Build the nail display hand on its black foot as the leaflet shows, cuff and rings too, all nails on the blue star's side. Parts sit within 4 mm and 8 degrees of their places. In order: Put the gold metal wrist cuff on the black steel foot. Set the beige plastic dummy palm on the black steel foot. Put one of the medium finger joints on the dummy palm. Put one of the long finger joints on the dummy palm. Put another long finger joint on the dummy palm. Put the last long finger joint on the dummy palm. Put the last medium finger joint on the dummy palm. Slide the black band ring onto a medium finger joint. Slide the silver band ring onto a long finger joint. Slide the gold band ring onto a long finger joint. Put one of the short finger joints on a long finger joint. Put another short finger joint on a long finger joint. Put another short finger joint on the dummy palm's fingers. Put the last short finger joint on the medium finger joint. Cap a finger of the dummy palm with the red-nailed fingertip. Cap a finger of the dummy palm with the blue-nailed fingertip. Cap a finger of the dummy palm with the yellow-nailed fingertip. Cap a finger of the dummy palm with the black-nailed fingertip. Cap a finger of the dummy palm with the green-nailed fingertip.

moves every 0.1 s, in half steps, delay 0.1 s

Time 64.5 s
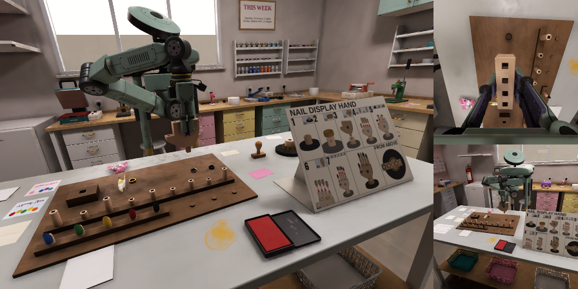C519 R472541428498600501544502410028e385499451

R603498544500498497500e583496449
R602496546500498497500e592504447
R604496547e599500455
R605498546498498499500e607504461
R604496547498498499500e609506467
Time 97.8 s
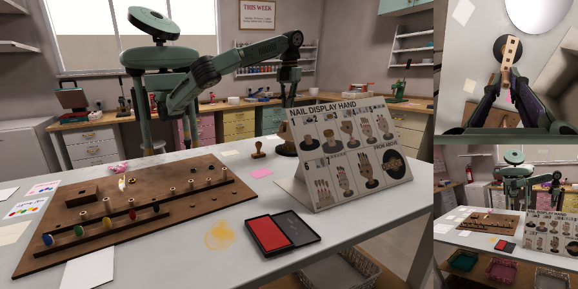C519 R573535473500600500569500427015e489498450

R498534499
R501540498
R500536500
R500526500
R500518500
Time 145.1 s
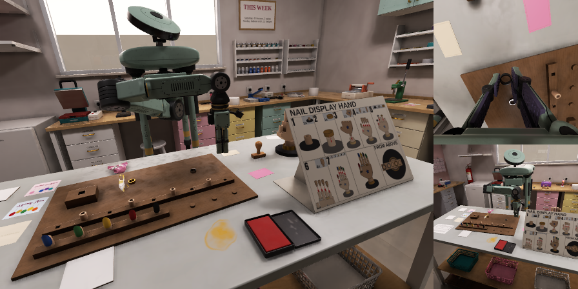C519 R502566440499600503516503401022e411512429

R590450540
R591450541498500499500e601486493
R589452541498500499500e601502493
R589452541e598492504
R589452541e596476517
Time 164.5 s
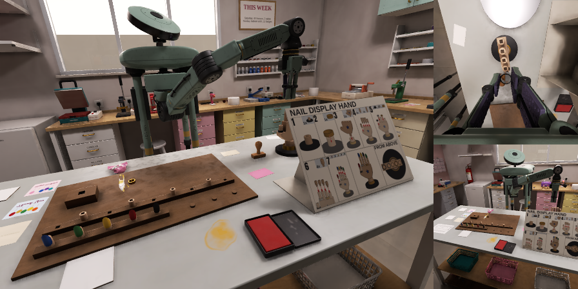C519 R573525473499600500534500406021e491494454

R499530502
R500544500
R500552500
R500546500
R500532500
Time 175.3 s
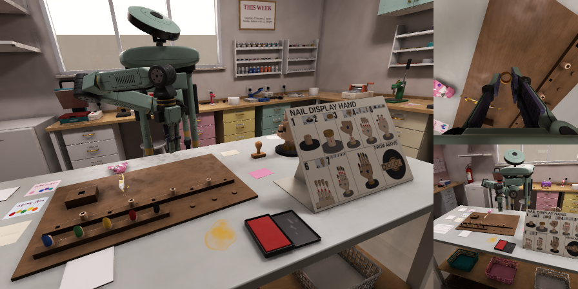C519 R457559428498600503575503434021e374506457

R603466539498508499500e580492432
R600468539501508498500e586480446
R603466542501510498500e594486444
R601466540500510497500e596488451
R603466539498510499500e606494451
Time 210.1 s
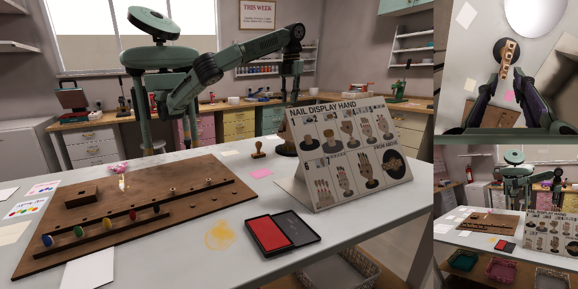C519 R574528473501600500570499429031e491496453

R419512437
R416522435
R417528438
R415530437500502503500
R415528437
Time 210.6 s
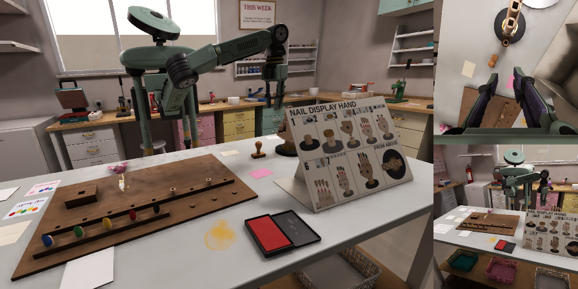C519 R552532456501600500569500428030e469496439

R415528437502502501500
R415528437502502501500
R416528435
R416528435502502504500
R418528439
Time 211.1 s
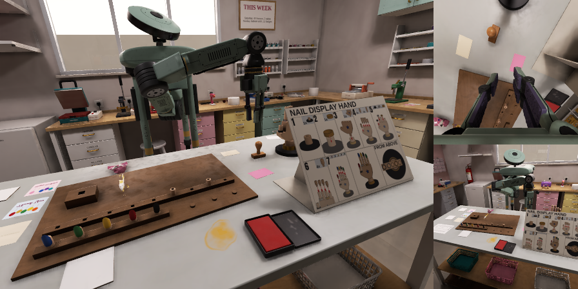C519 R529540439501600501568500427030e444502430

R417528438502502501500
R417528438502504501500
R417528438
R418528436
R416526435499502502500
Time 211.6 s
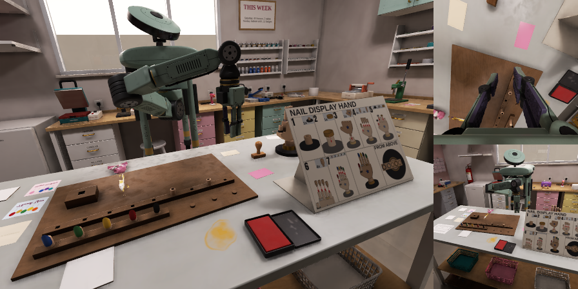C519 R507548422500600502566502425030e422509428

R417526438e431518514
R418528439500502503500e433494526
R417528438e436494528
R415526437e442510523
R419528437500502500500
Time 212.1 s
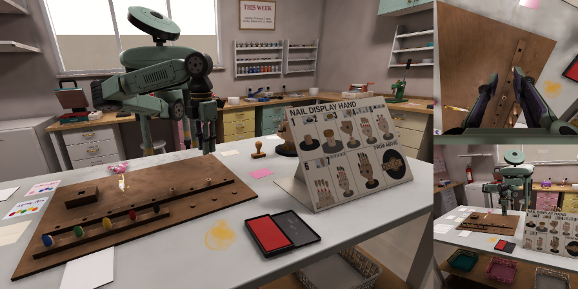C519 R484555405499600503565503424031e403512432

R419530437
R420532440
R428540446500502503500e466500520
R446544459e476492517
R467540477e483502510
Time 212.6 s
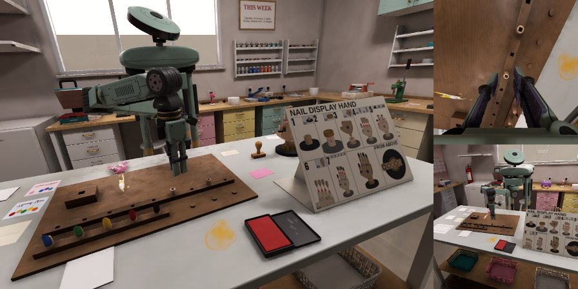C519 R464564390498600504564504423031e391517437

R487534491
R498522496
R500512500
R500508500
hold
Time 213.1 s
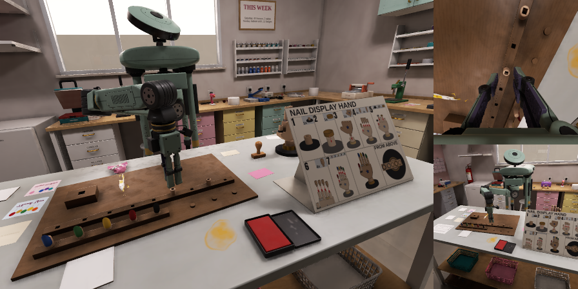C519 R461571388498600503564504423031e389519438

hold
R502500501
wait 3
R500512500
R502524501
R500534503
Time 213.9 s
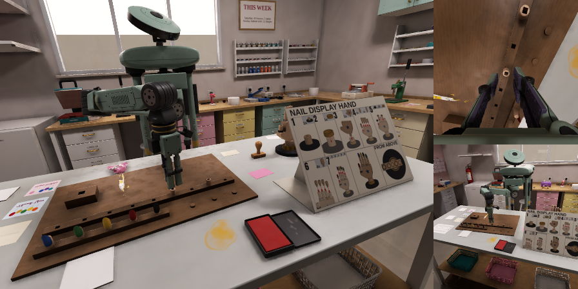C519 R461572388498600503564504423030e389520438

R500536500
R498530499
R500520500
R502510501
hold
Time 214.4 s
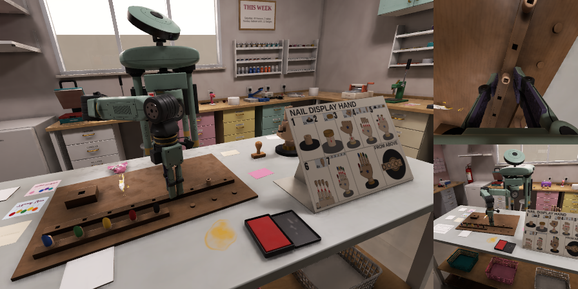C519 R461580388498600503564504423030e388523437

hold
hold
R500500500500500500470
hold
hold
hold
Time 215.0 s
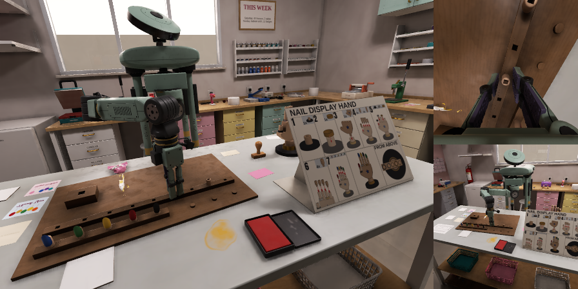C519 R461581388498600503564504423024e388524437

hold
hold
hold
hold
hold
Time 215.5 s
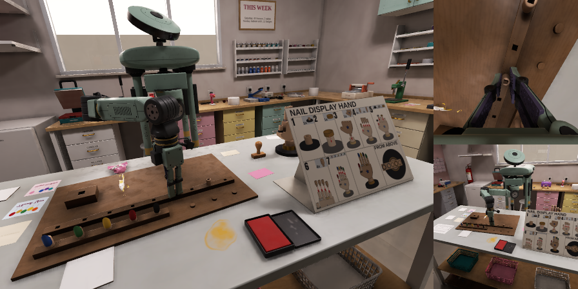C519 R461581388498600503564504423015e388524437

hold
R500482500
R502464501
R517444510
R535432523
R555436540
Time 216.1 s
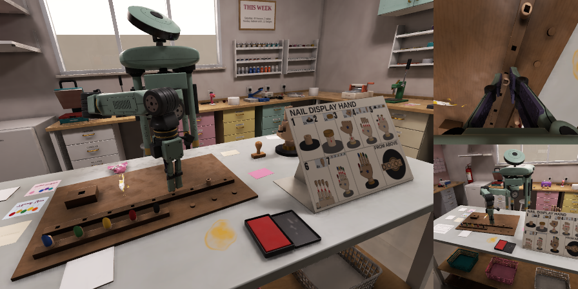C519 R462574389498600503564504423015e389520438

R570446553500498500500
R583454562
R587462564
R588466566
R587464564500498497500
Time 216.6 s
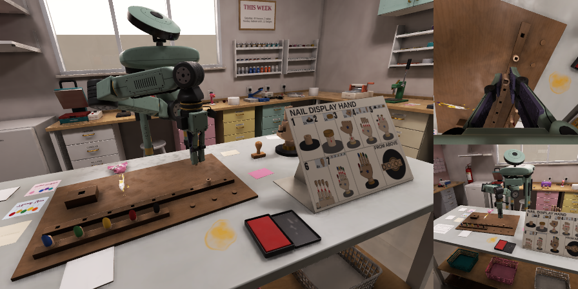C519 R481559403498600503564503424015e400511435

R587464564
R587466564
R587466564500498500500
R585466563
R588464566500498497500e580486491
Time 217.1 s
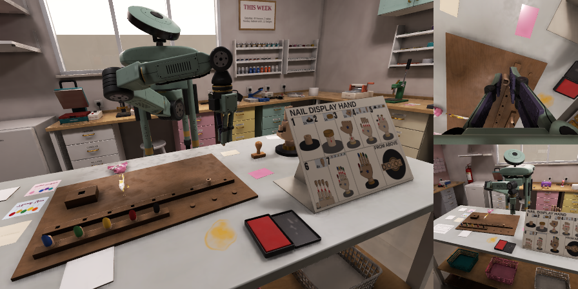C519 R504550420498600502565503424015e417503431

R587466564e584500489
R585466563498498499500e586494497
R585466563
R584466565500498500500
R585466563e593492515
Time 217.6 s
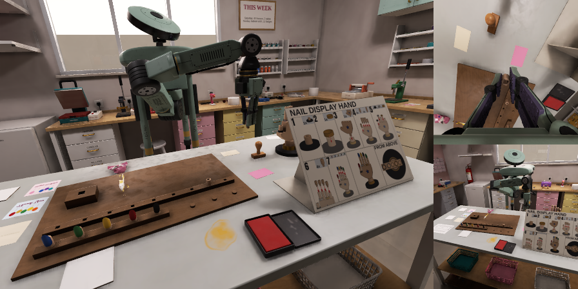C519 R528540437499600501567502425015e441499431

R587466564500498497500e599504516
R587466564e599498526
R587466564498498499500
R587466564498498499500
R587466564
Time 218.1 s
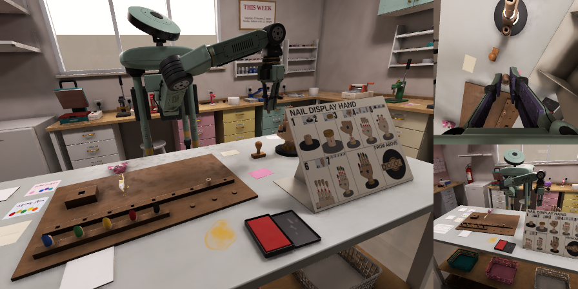C519 R551531455499600501568502426015e467497438

R585466563
R586466566500498497500
R582472564
R575486556
R560502543
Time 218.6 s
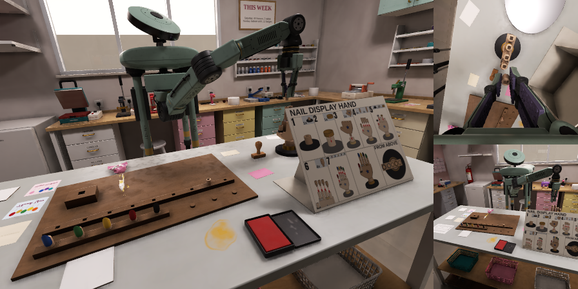C519 R574522472499600501569502427015e492494456

R537518524
R516526509
R504522501
R501514498
R501508498
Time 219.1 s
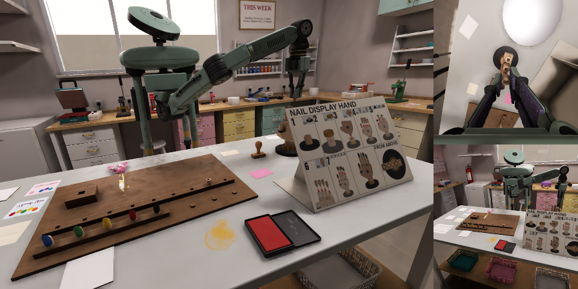C519 R583526479500600501569501427015e500497463

R500506500
hold
hold
hold
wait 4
R500516500
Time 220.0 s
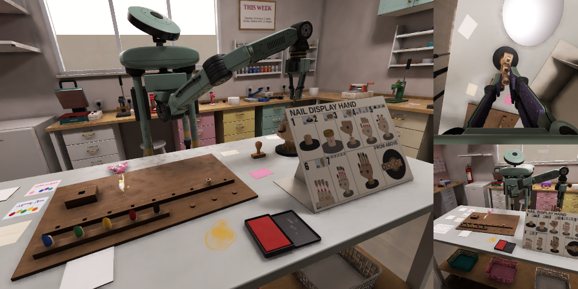C519 R583527479500600501569501427015e500497462

R500530500
R500536500
R500530500
R500524500
R500518500
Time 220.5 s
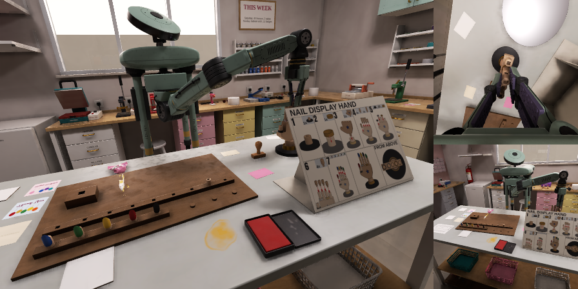C519 R583534479500600501569501427015e499500459

R500510500
hold
hold
R500506500
R500512500
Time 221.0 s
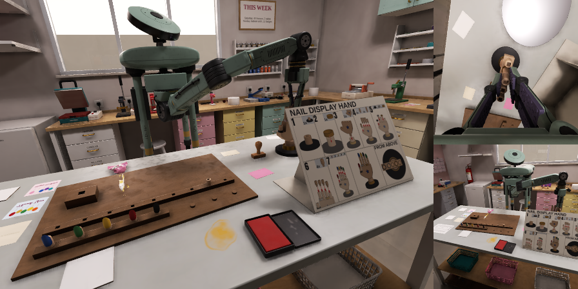C519 R583536479500600501569501427015e499501458

R501510498
hold
R500504500
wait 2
R500504500500498500515
hold
